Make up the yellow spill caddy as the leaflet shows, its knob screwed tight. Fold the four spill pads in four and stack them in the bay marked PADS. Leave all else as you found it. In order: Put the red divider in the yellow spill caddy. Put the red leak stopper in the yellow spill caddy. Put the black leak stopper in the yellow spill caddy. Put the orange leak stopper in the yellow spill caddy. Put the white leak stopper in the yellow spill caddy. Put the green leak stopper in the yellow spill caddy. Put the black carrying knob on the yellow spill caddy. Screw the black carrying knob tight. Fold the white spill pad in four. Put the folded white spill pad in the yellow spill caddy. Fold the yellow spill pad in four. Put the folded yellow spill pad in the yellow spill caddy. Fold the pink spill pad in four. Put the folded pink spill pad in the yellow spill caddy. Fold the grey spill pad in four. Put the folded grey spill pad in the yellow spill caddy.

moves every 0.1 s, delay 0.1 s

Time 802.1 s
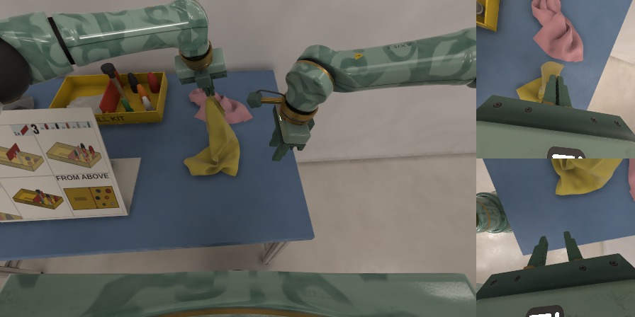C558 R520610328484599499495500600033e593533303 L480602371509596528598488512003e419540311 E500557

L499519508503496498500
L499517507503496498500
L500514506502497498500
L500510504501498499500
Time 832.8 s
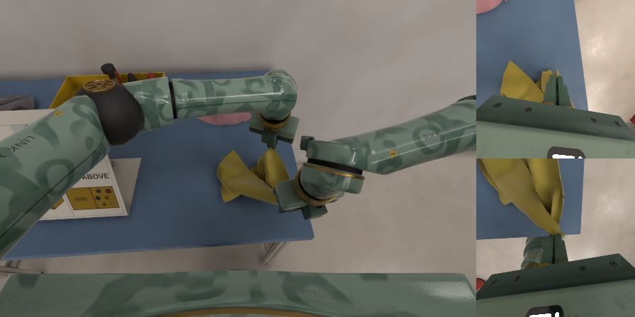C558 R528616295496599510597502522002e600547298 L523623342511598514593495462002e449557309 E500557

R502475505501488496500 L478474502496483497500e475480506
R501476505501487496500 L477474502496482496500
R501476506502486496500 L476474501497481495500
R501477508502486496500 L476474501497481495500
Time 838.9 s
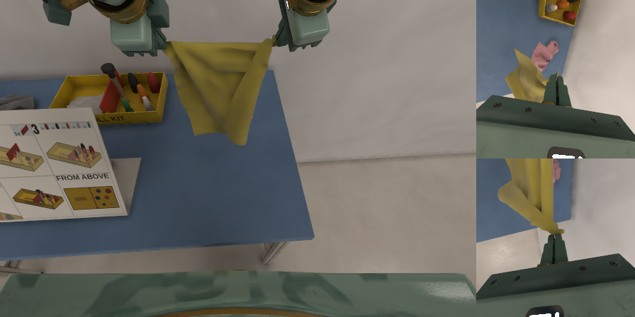C558 R519557358492580559475441577002e589504298 L462557353502579561500439579002e392515296 E500557

R500499500500490495500 L499500500501501502500
R500500500500490495500 L500500500500502502500
R500500500499489495500
R500500500499488495500 L500499500500502501500
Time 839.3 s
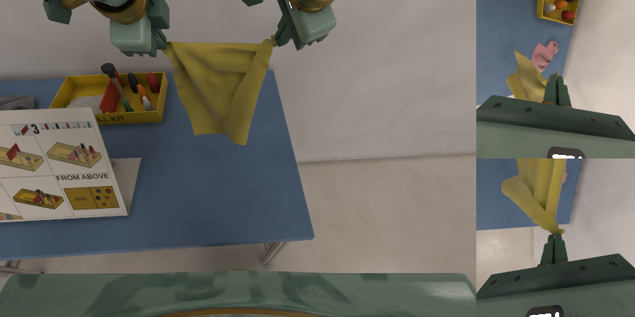C558 R519557359490581557459444572002e590503297 L462557353502579561503439579002e392515296 E500557

R500500500500488495500 L500499500500502502500
R500500500500488495500 L500500500500502502500
R501500500500488495500 L500500500501502502500
R501500500500488495500 L499500500501501502500
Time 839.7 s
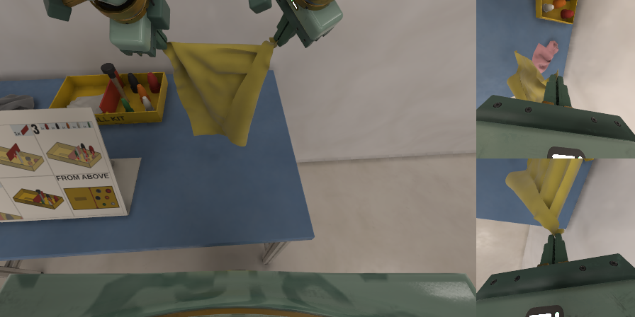C558 R519557359486583554443448563002e591504297 L462557354502579561508439579002e392515296 E500557

R500500500501488495500 L499500500500501502500
R500500499501487495500 L500499501500502502500
R500500500500487495500 L500499501500502502500
R501500500500487495500 L499500500500502502500
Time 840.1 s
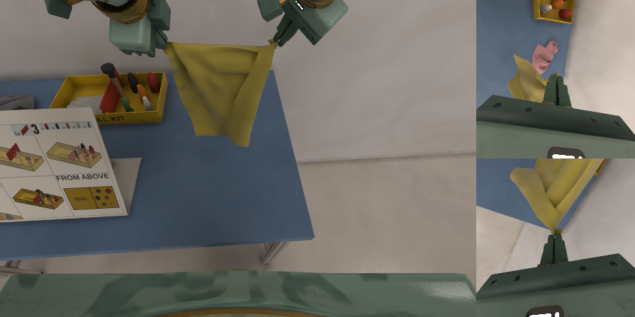C558 R519557359482583552428453550002e592504296 L462557354502579561511439578002e393515296 E500557

R501500500501487496500 L499500500500502502500
R501499500501488496500 L499500500500502502500
R501499500501488495500 L500500500500502502500
R500500500502487495500 L499500500501502502500
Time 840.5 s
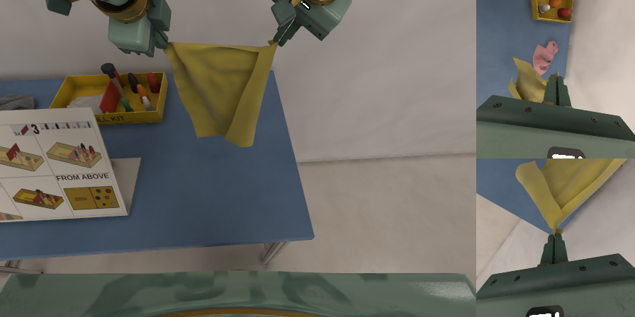C558 R519557359477584549417457535002e594505296 L463557354502579561516439578002e393516296 E500557

R500501500502487495500 L499500500501501502500
R501500500501487496500 L499500500500501502500
R502500500501488496500 L499500500500502502500
R502500500502488496500 L499500500500502502500
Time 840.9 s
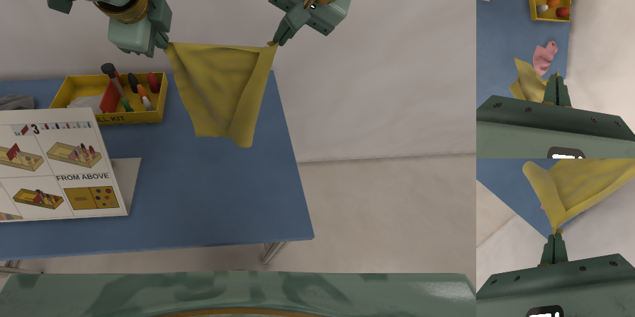C558 R518558360473585546409462517002e594506296 L463557355502579562519439577002e393516297 E500557

R501500500502488496500 L498500500500501503500
R501500500502489496500 L498500501500501503500
R502500500502489496500 L499500501500501502500
R502500500502489496500 L498500500500501502500
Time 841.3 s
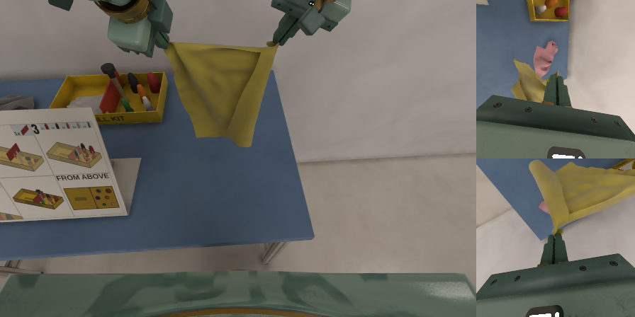C558 R518558360470585544406466499002e595507296 L463557355502579561523440576002e393516297 E500557

R502500499502489496500 L498500500501502502500
R502500499502490497500 L498500500501501502500
R502499500502491497500 L498499500500501502500
R502499500502491497500 L498499501500501503500
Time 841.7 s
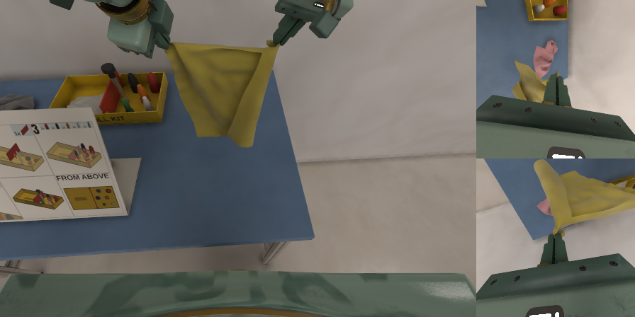C558 R518558360466585541406471483002e596508296 L463558355503579562526440575002e393516297 E500557

R502500500502491497500
R502501500501491497500 L497500500500500502500
R502500500501492497500 L497500500500501502500
R503500500502494497500
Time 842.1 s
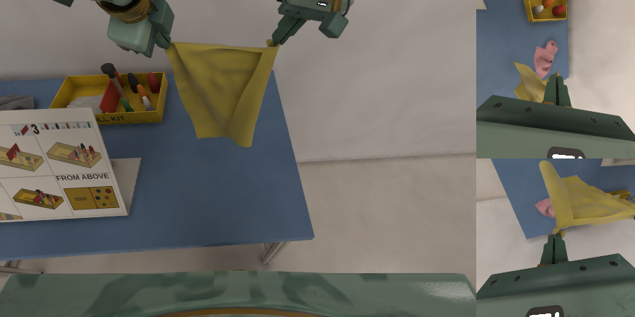C558 R518558360463585539408474470002e596509296 L463558355502579561529441575002e393516297 E500557

R503500500501497498500
hold
hold
hold
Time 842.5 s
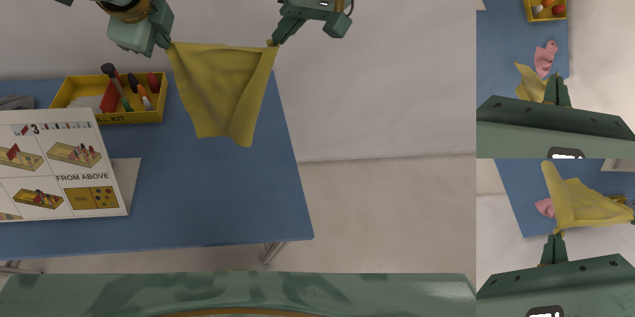C558 R518558360462584538409475466002e597509296 L463558355503579561530441575002e393516297 E500557

R503500499
hold
hold
hold
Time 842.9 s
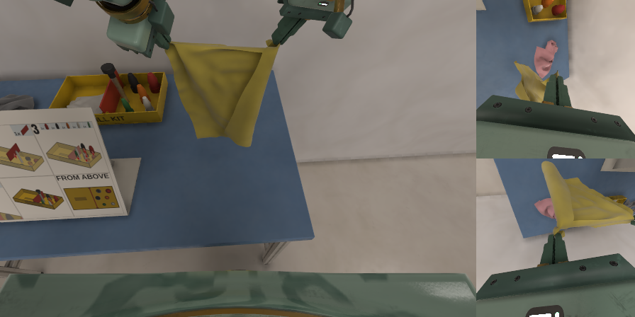C558 R518558360463584538409475466002e597509296 L463558355503579561530441575002e393516297 E500557

hold
hold
hold
hold
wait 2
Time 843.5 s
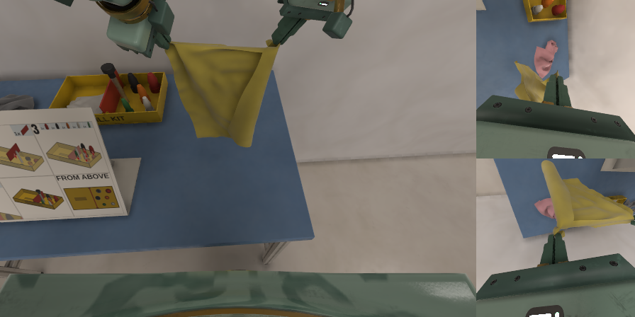C558 R518558360462584538409475466002e597509296 L463558355503579561530441575002e393516297 E500557

hold
hold
hold
R497500499 L500499501
R491500499 L504499501
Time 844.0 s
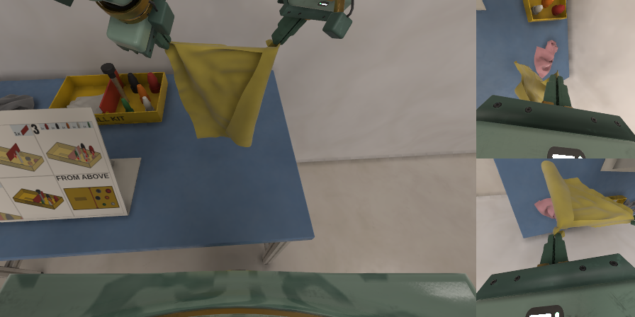C558 R518558360462584538409475466002e597509296 L463558355503579561530441575002e393516297 E500557

R488499499 L507499501
R488499498 L508500500
R492499498 L506500499
hold
